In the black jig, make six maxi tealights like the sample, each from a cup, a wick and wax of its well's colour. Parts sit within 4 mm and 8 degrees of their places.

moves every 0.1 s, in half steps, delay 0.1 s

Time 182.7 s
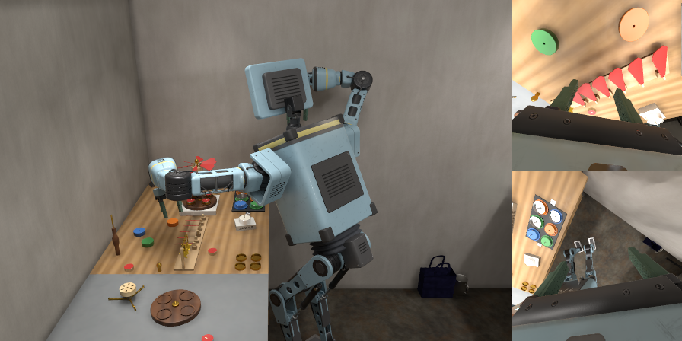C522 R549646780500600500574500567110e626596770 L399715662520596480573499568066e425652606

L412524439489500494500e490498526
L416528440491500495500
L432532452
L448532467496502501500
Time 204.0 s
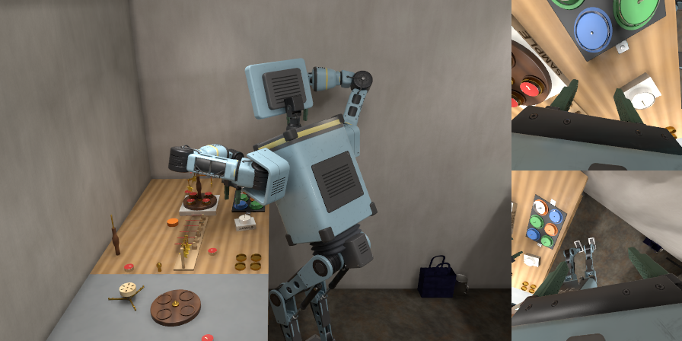C522 R549646780500600500574500567110e626596770 L462719703493600494569501427066e418646649

L423478433506514489500
L418476440506512489500
L411478451509512491500
L405486462509512491500
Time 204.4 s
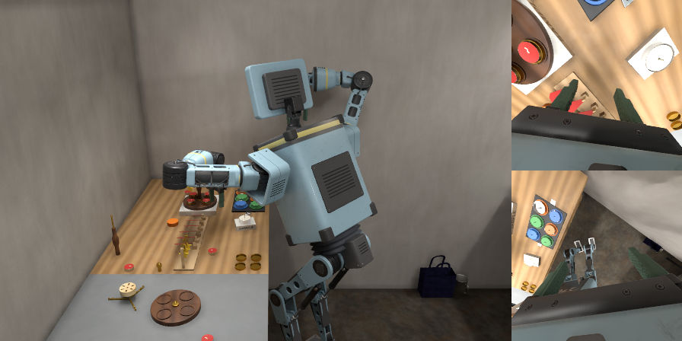C522 R549646780500600500574500567110e626596770 L444714690501600501561500421066e421651616

L397496477506512489500
L395504490506514489500
L395512502506514489500e501504494
L399520512507512491500e493496517
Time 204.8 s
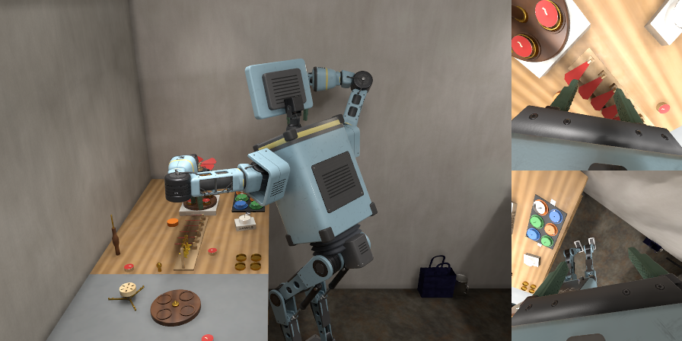C522 R549646780500600500574500567110e626596770 L422715687511599506553500415066e424654607

L402526519505512491500
L406532523505510493500
L424532520504506497500
L444532515502504500500
